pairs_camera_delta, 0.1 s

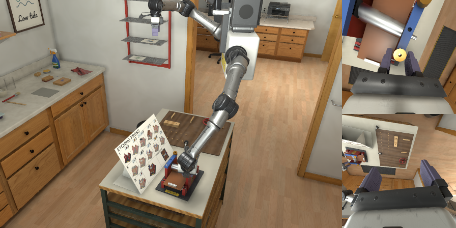R -100 -547 1921, -1 86 50, 5 -50 86, 94. L 91 314 1546, 8 50 86, 98 11 -16, 33. Base. Camera 1195, 1 -86 -50

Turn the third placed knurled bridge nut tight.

R: position x=+0 y=+0 z=+0 | L: position x=+0 y=+0 z=+0 rotation rx=-1.1 ry=-0.1 rz=+0.1 | base forward=+0 left=+0 turn_left=+0.0
